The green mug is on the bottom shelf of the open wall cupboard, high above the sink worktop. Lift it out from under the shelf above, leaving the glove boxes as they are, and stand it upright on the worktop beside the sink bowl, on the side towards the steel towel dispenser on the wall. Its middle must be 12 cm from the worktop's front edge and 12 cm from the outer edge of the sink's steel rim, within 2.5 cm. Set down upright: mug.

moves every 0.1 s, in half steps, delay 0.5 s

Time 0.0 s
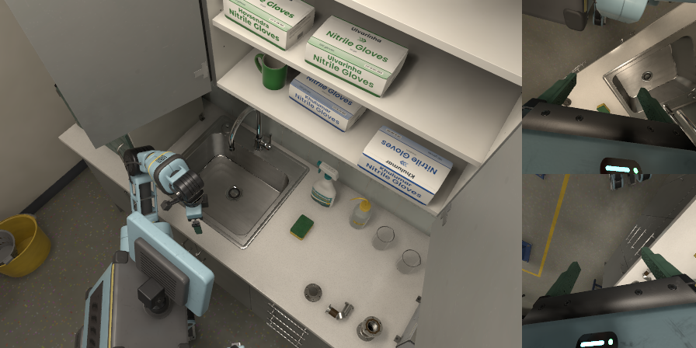C560 R486815275500600500485500599110e439798226 L446820395500600500486500599110e395803440

hold
L494508495495496504500
L485520487490488510500
L475528481487482515500
L470530478482480519500
L465530481480478523500
L463526485481476525500
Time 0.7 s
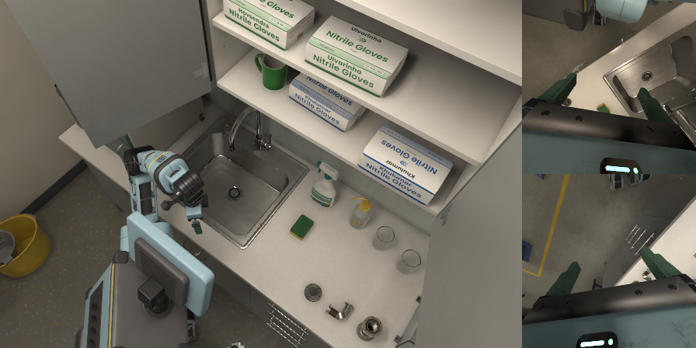C560 R486815275500600500485500599110e439798226 L445821394498600498483502599110e395803440

L461522490482478526500
L461518492482478526500
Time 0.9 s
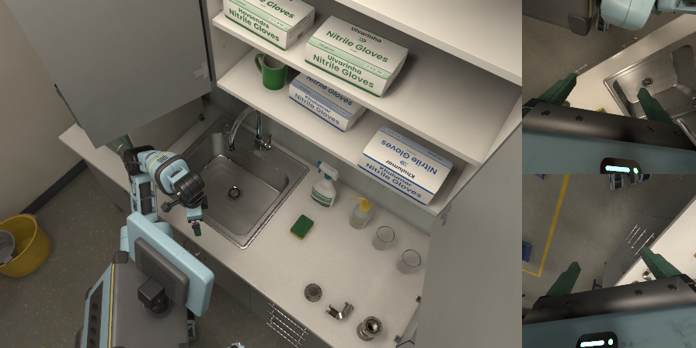C560 R486815275500600500485500599110e439798226 L443824393494600494478504597110e395804441

L461514495484480528500
L460508498484482528500
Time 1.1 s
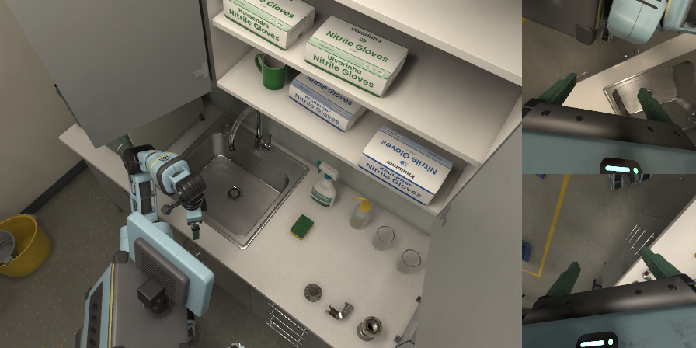C560 R486815275500600500485500599110e439798226 L440827390486598486469509595110e393806444

L461506502484482528500
L461502505482484529500
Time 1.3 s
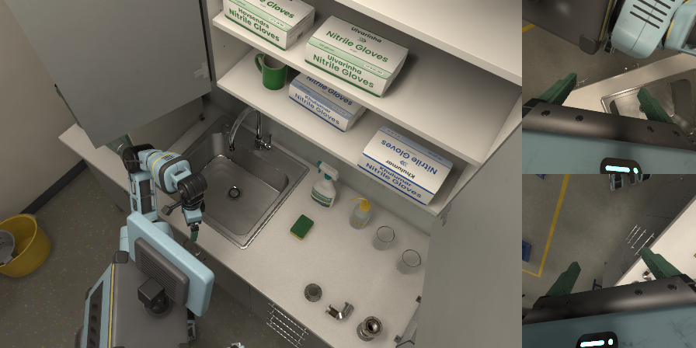C560 R486815275500600500485500599110e439798226 L435830389478595478460512591110e392808446

L461498508481486530500
L460496511482488532500
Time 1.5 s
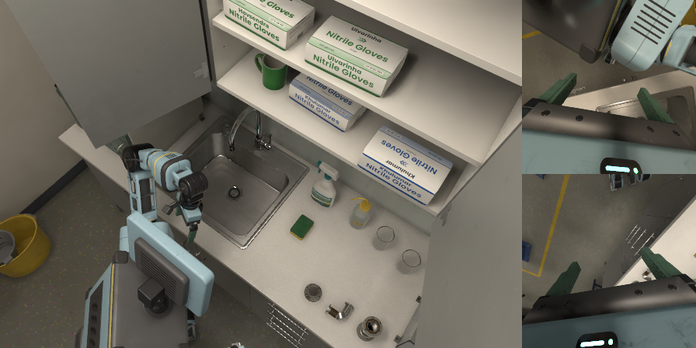C560 R486815275500600500485500599110e439798226 L430831389469590469450513586110e391811449

L463492514482490532500
L464490515481492530500
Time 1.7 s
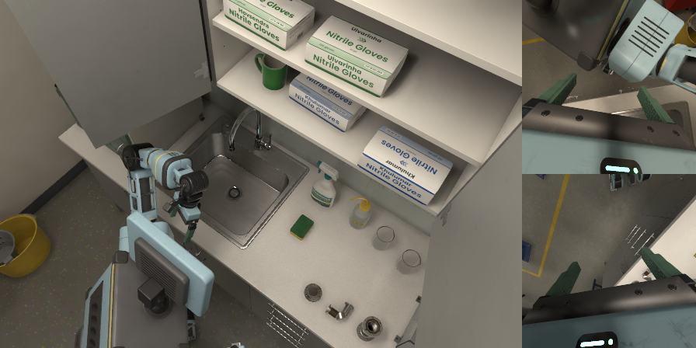C560 R486815275500600500485500599110e439798226 L426832389463584461443513581110e389815452

L466488519479494529500
L466486521478496530500
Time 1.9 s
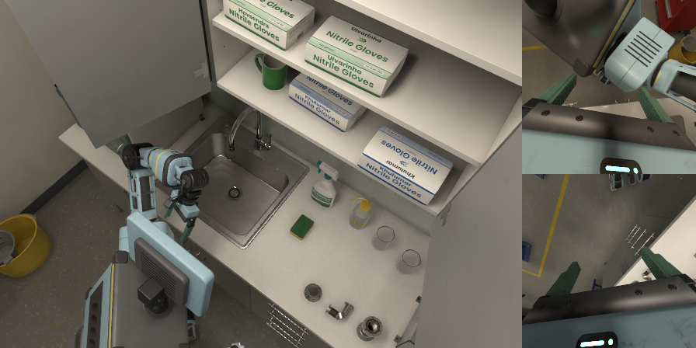C560 R486815275500600500485500599110e439798226 L422832390455576453438512577110e388819455

L468484525476498531500
L471484528475502530500
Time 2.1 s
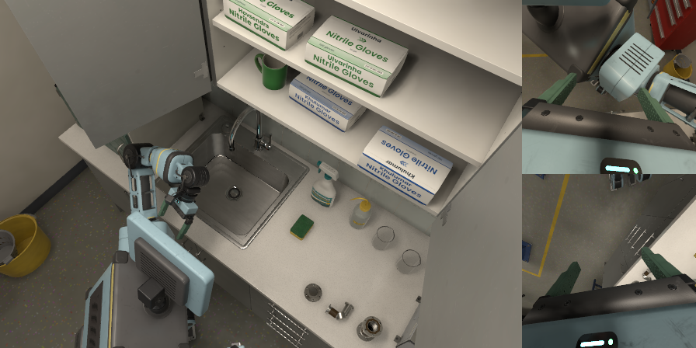C560 R486815275500600500485500599110e439798226 L419831391450569448434510575110e387824459

L475484530475504527500
L476484531475508527500
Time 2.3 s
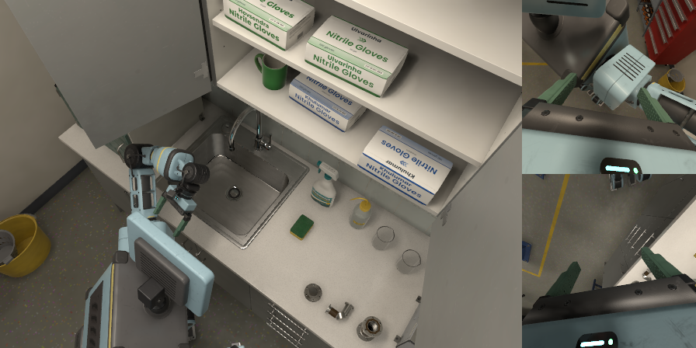C560 R486815275500600500485500599110e439798226 L415830393445559441431508572110e386830462

L479484534475510527500
L481484538474512525500
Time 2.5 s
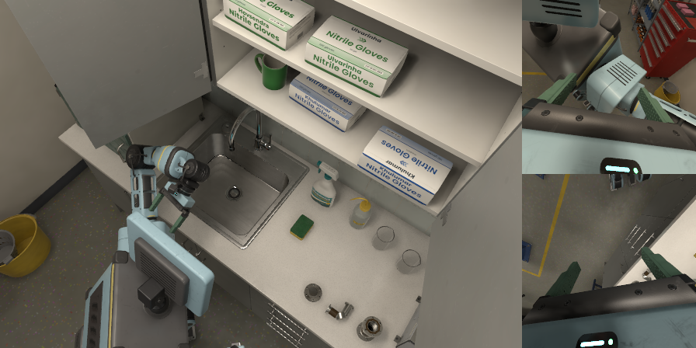C560 R486815275500600500485500599110e439798226 L411828396439547436430506571110e385838465

L484486541473514524500
L486490544474516522500
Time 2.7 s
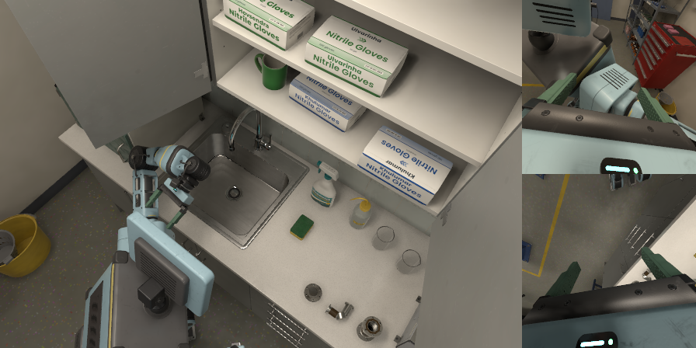C560 R486815275500600500485500599110e439798226 L408826400433531432430506572110e386846468

L489492544473518521500
L490492546472518519500
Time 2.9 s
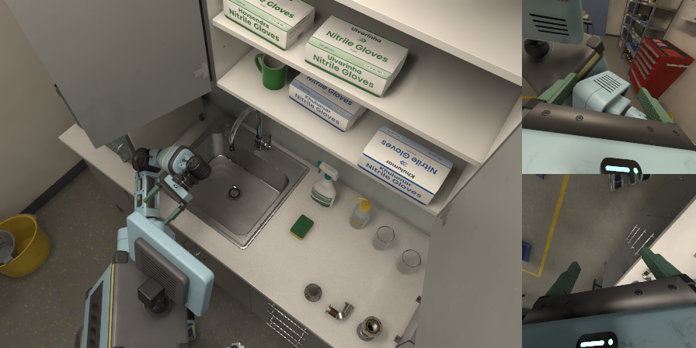C560 R486815275500600500485500599110e439798226 L406824403429521433432506573110e387854470

L492496542475516517500e515572496
L494498538480512513500
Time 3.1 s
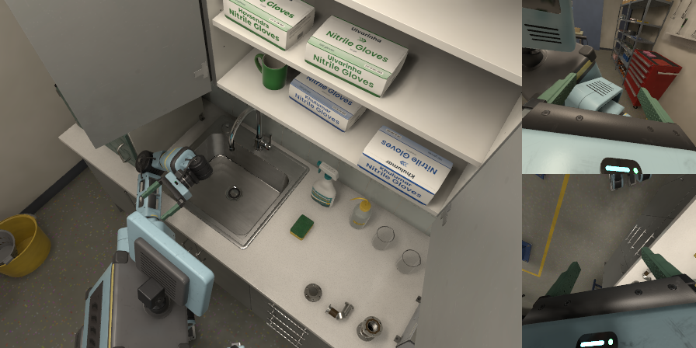C560 R486815275500600500485500599110e439798226 L404823407425508435435507576110e388862471

L496500524486508508500
L499500511
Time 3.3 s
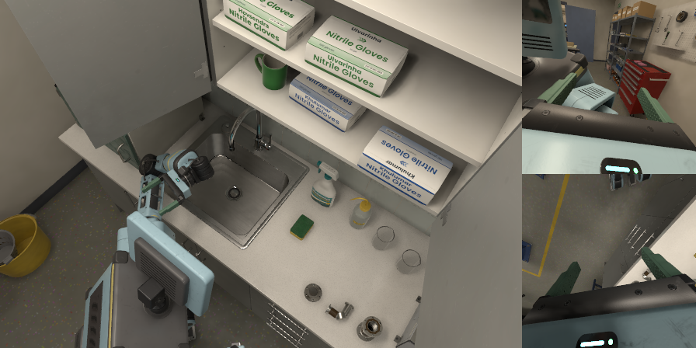C560 R486815275500600500485500599110e439798226 L403822412420496440440510579110e389869471

hold
hold
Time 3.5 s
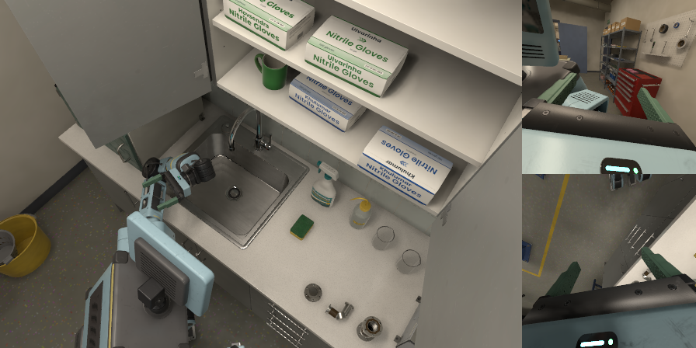C560 R486815275500600500485500599110e439798226 L402821417418485446444514581110e391877471

hold
R500496500 L499496498
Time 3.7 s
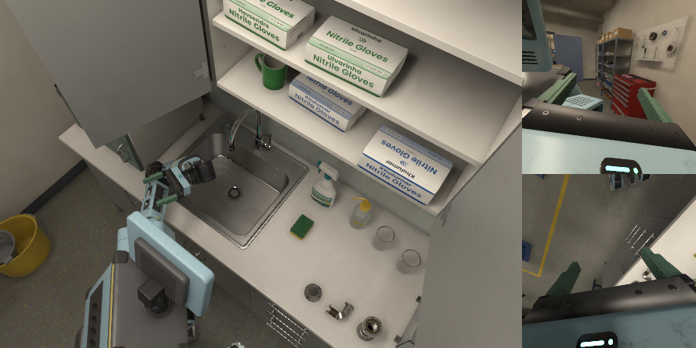C560 R486815275500600500485500599110e439798226 L402821420417479449446517582110e392882470

R497486500e503492498 L499486498e513502497
R497472500e503478498 L497474500e521500494
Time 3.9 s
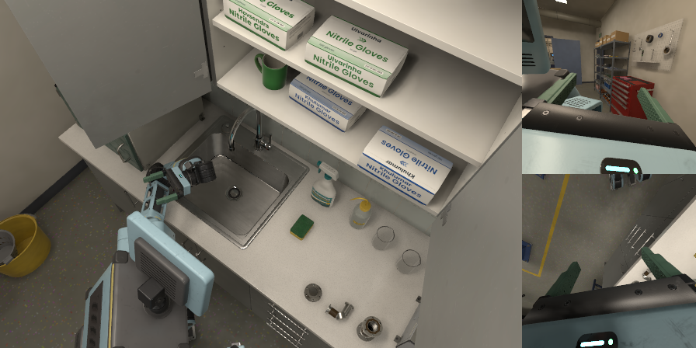C560 R486815275500600500485500599110e439798226 L401821420416478450446517582110e392882470

R497460500e500466497 L499464498e525492493
R497452500500500497500e498460501 L499454498500500500500e528482493
R497446500e491454507 L497446500e532478493
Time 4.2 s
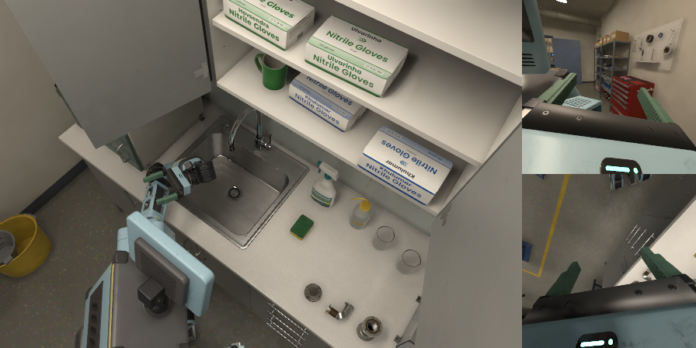C560 R486815275500600500485500599110e439798226 L401821420416478450446517582110e392882470

R497450500e491454507 L497452500e528480491
R497458500e496456501 L497458500500500500500e524480489
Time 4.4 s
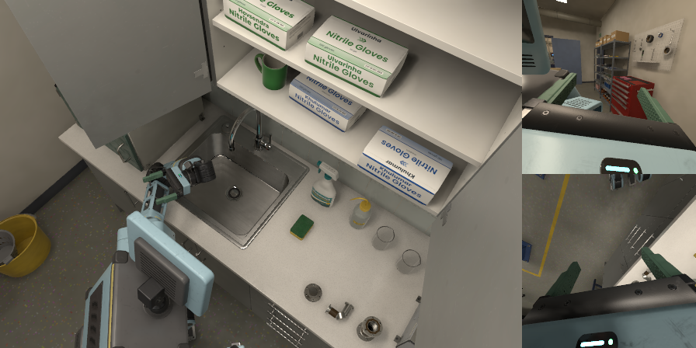C560 R486813275500600500485500599110e439796226 L401819420416479450446517582110e394882470

R499458498e498458497 L500458500499500498500e525480486
R499454498e494454499 L499454498e527476486
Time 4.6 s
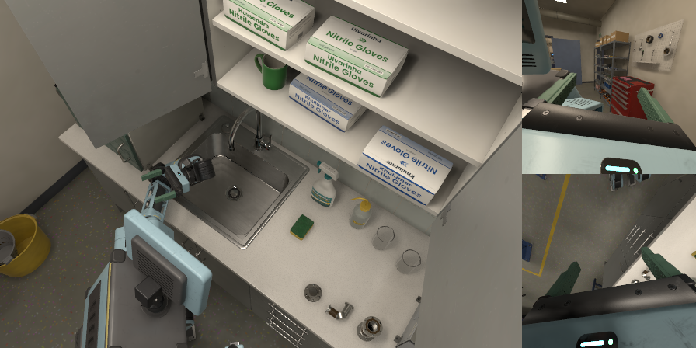C560 R485808275501600500485500599110e439791226 L401815420416479450446517582110e397880469

R497452500500500497500e494454499 L499454498502500499500e525476483
R497454500e496456498 L497456500e522476483
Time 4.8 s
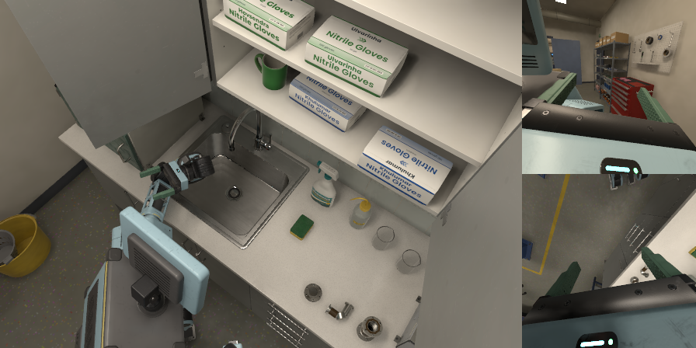C560 R485802275502600500485500599110e438786227 L400809420416479450446517582110e400878468

R497458500e498458497 L497458500e518476481
R497458500e494458499 L500458500e518476478
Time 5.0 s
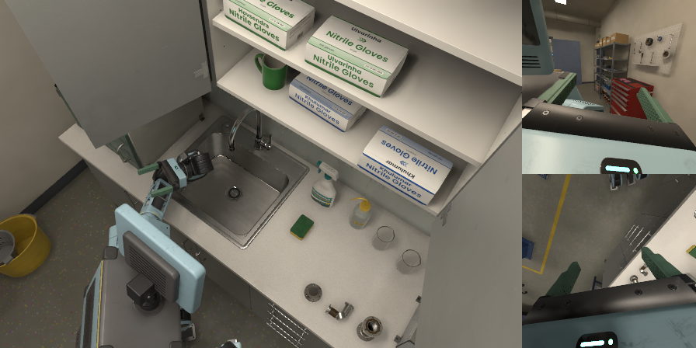C560 R485798275502600500485500599110e437781227 L400804420416479450446517583110e403875467

R488450497502500496500e486456495 L500460500e517476476
R465430494503500490500e461448492 L500460500e518476474
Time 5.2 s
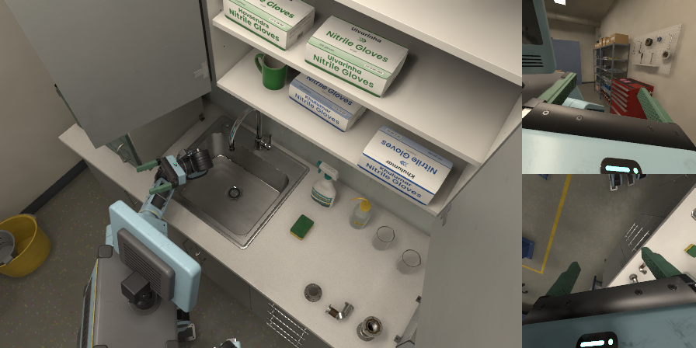C560 R484791275502600500485500599110e437776227 L400798420416480450447518583110e406872465

R443412491502500483500e439442490 L499460498e518476471
R431408490502500480500e429442487 L500462500e519476465
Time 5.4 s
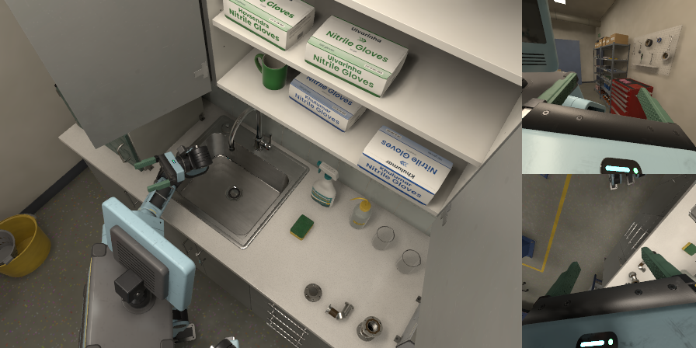C560 R484786275503600500485500599110e436772227 L399793419416480450446518583110e408869463

R440428491503500485500e439452484 L506472501498500501500e512484460
R462456494501500492500e457466488 L511484501498500504500e510494461
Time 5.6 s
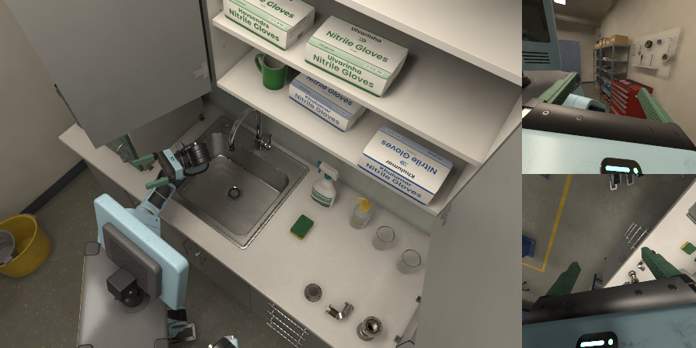C560 R483781274504600500485500599110e435767226 L400789420416480450447518583110e410867461

R488484497 L516496501e513506472
R501502502500500500500 L511500501500500503500e511508489
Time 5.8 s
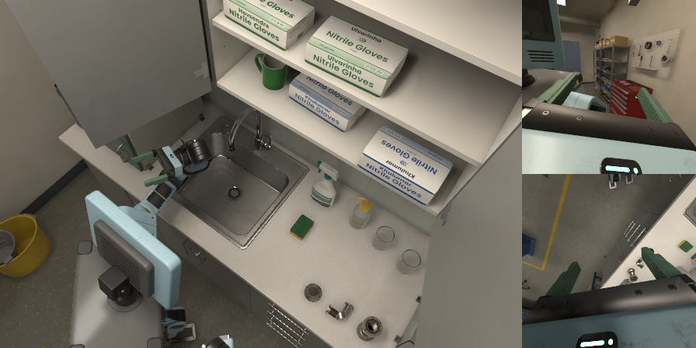C560 R479774274508600501485500599110e428761225 L400785420416480450447518583110e412864458

Le507502499
R493492501500500497500 L493496501
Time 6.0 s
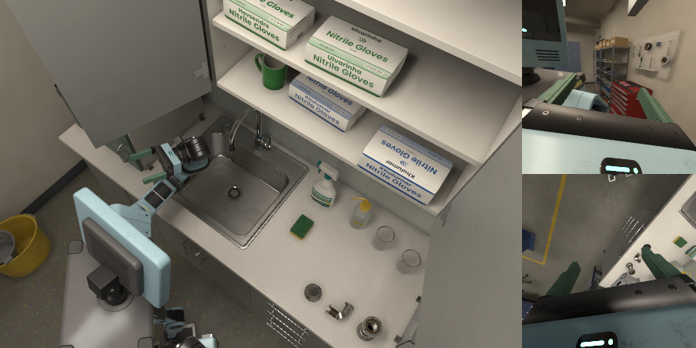C560 R470762272516599503485500599110e421755224 L399781420416480450446518583110e413862453

hold
L498498501500502500487
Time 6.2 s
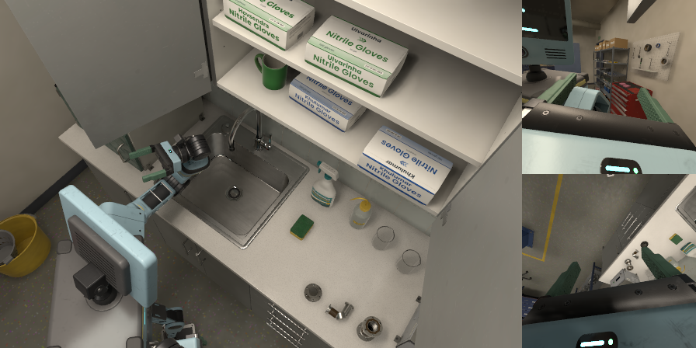C560 R468760272518598503485500599110e419753223 L401780420416478450446517583110e414862450

L511490507499512498500
L519482515498522497500
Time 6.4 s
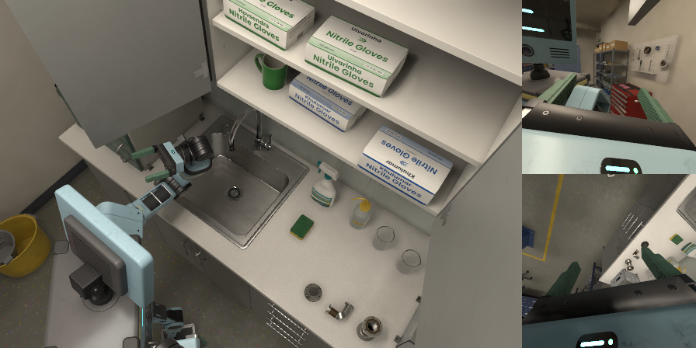C560 R469762272517599502485500599110e419754223 L402781420416477450446517583110e415863449

L523476520496532495500
L527474522496536495500
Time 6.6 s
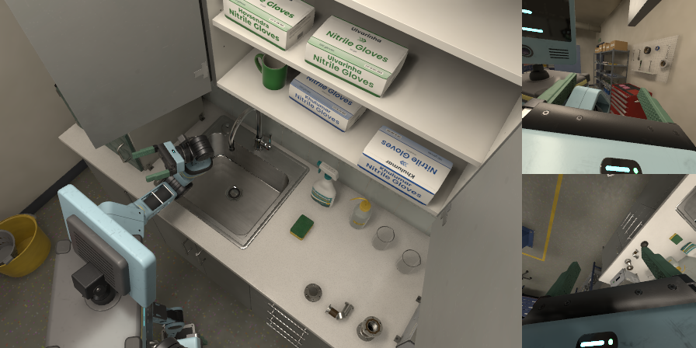C560 R468761272518598502485500599110e419754223 L401780420416478450446517583110e415863450

L531472524496538495500
L534472524496538495500
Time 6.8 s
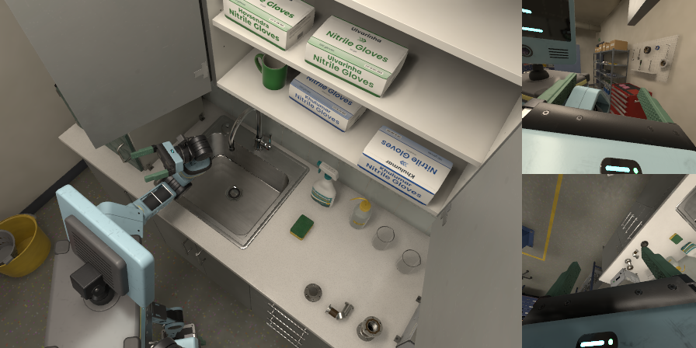C560 R468761272518598502485500599110e419754223 L402780420416478451447517583102e417862449

L536470523496538495500
L536470523496538495500
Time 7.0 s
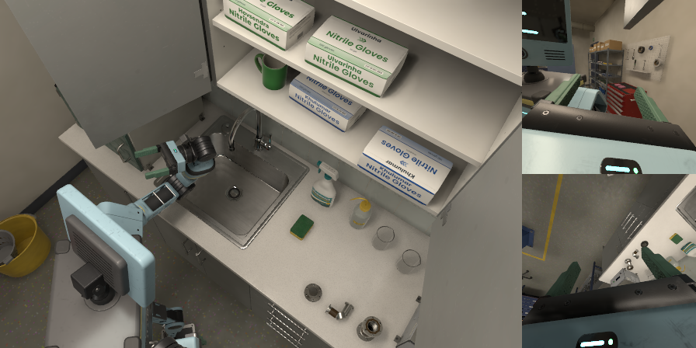C560 R468761272518598502485500599110e419754223 L404778422411478460456519588097e423860446

R499498498 L536470523496538495500
L537470522496538495500
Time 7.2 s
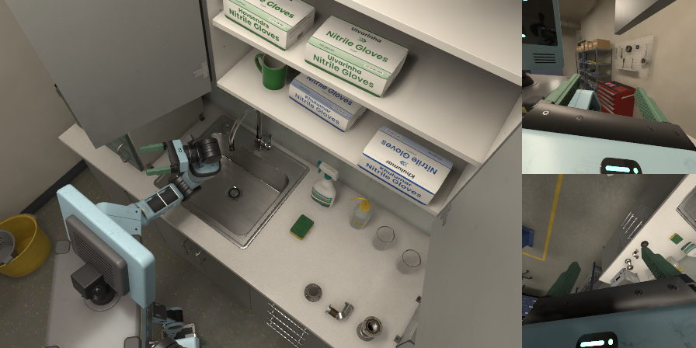C560 R468761272518598502485500599110e419753223 L408775425406479473469521593097e430856442

L537470522496538495500
L538470523498538494500
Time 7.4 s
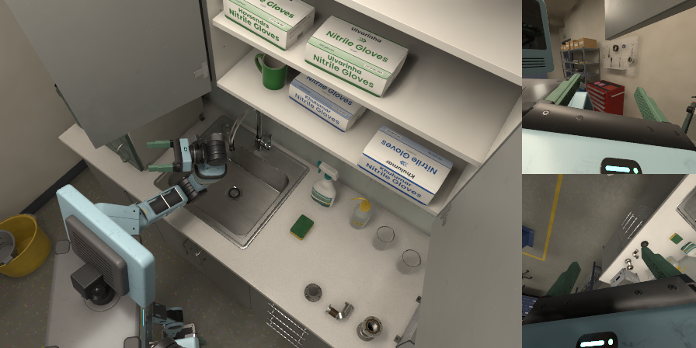C560 R468761272518598502485500599110e419753223 L413771428402481491487523596097e437853437

L540470522498538494500
L542470521496538495500e529462462
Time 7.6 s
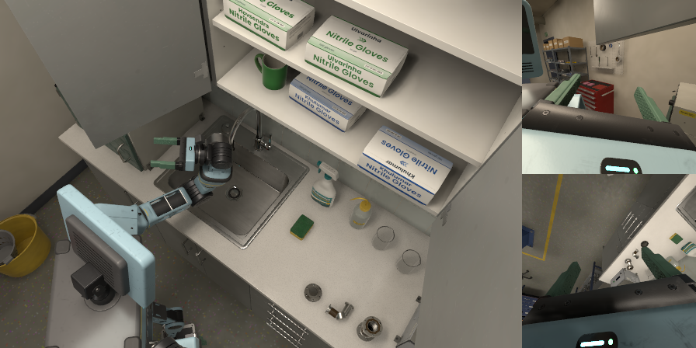C560 R468761272518598502485500599110e419753223 L417768431402483505501524597097e443849432

L542472521496538495500
L543472522496538495500
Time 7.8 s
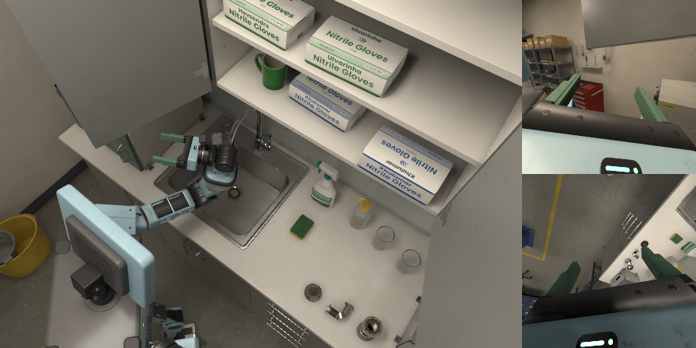C560 R468761272518598502485500599110e419753223 L420766432402485516512525596097e447845427

L543470522495538494500
L544470521495538494500
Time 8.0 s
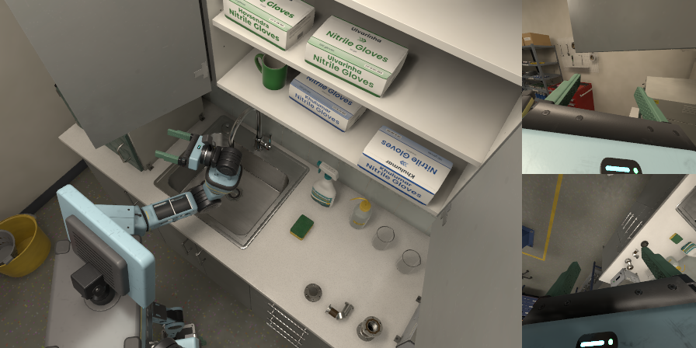C560 R468761272518598502485500599110e419753223 L424763435405487530526525593097e451841422

L546470520497538492500
L548470519498538494500
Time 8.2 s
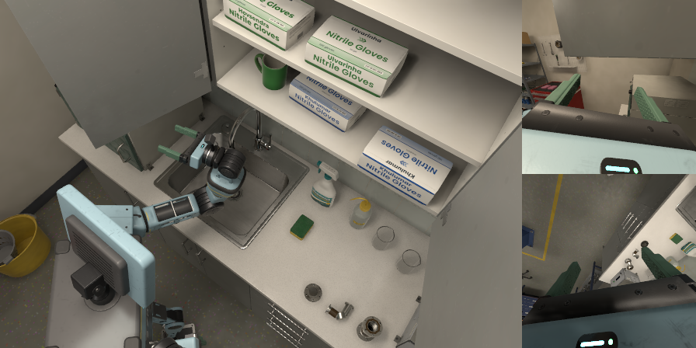C560 R468761272518598502485500599110e419754223 L430759438412490546542526587097e454837418

L548470519498538494500
L549470517495538494500
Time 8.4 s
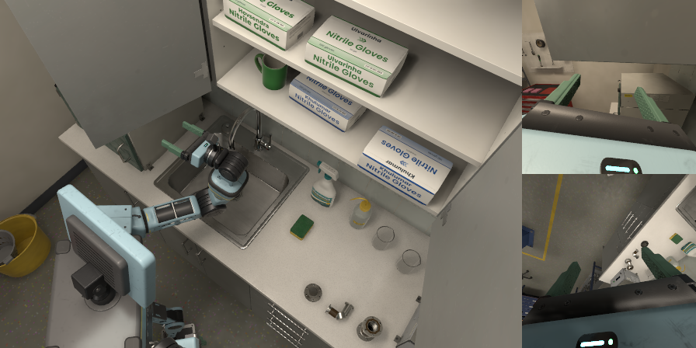C560 R468761272518598502485500599110e419754223 L435756440419493558555527579097e456833413

L549470517495538494500
L551470516497538492500
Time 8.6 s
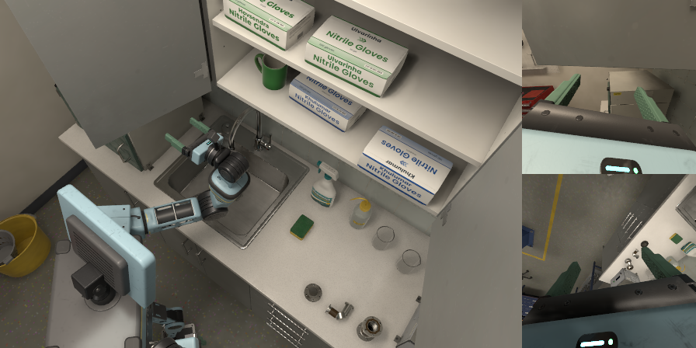C560 R468761272518598502485500599110e419754223 L439754442425496566563526573097e458829409

L551470516497538492500e502464476
L552470515497538492500e498462478
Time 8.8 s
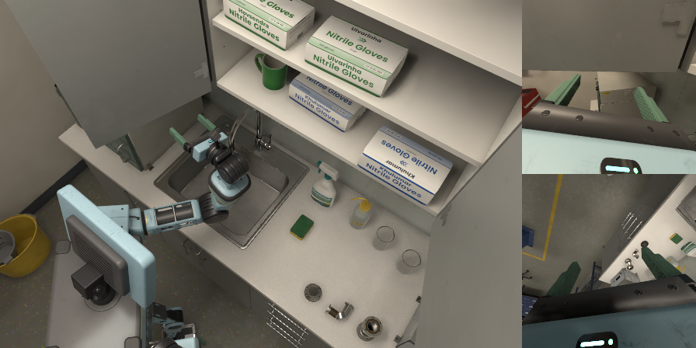C560 R468761272518598502485500599110e419754223 L444750444435498576573525563097e459825404

L552470515497538492500
L552470515497538492500
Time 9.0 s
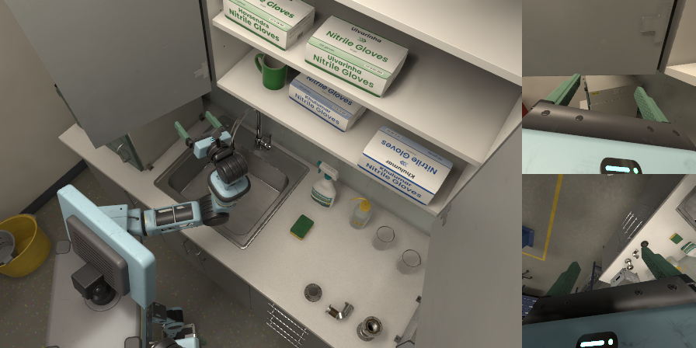C560 R468761272518598502485500599110e419754223 L449747446447501585582525552097e460820400

L555472515497538492500
L556470517497538492500
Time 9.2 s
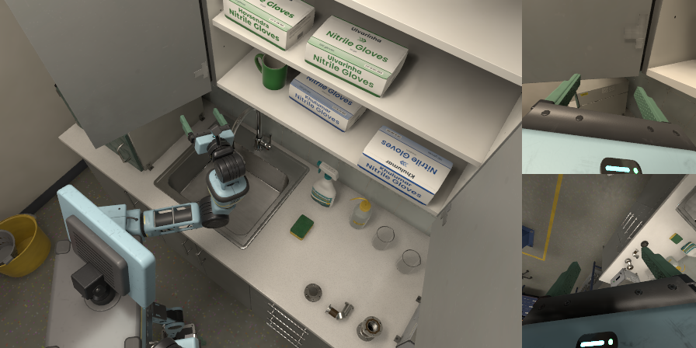C560 R468761272518598502485500599110e419754223 L455744448459504591589523539097e460816397

L558472519495538491500
L554474521495536491500
